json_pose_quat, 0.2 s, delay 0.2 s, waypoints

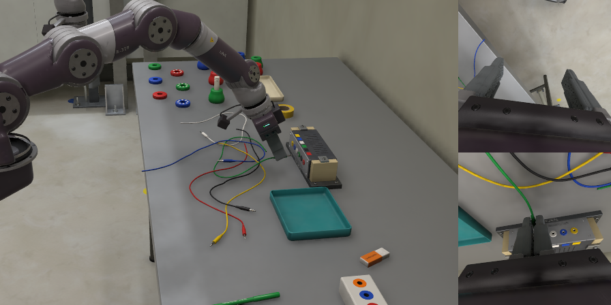R 620 -484 53, 29 -34 -90, 76 65 0, 7. L 411 -51 214, 0 0 -100, 0 100 0, 94. Camera -587 -1028 727, 77 44 -46, 51 -86 3
{"right": {"position": [0.620, -0.484, 0.053], "rotation": [0.207, 0.409, 0.884, -0.097], "gripper": 0.007}, "left": {"position": [0.411, -0.051, 0.214], "rotation": [0.001, 0.000, -1.000, -0.001], "gripper": 0.094}}

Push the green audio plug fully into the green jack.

{"right": {"position": [0.627, -0.481, 0.053], "rotation": [0.210, 0.408, 0.883, -0.096], "gripper": 0.000}, "left": {"position": [0.411, -0.052, 0.213]}}
